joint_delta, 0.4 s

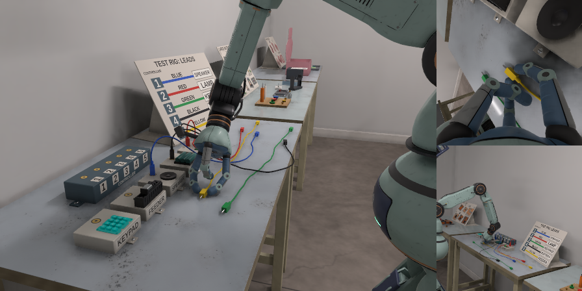R joints 16 48 103 57 54 25, 447 34 20, 0 68 -73, 1 -73 -68, 27, tips 0 28 102, 18 9 146, -15 9 147. Torso joints 284. Base. Camera 191 722 378, 29 -90 -33, -95 -31 0

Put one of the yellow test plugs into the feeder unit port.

R500500500500500500499t500500500i499500500m499500500 B500500500
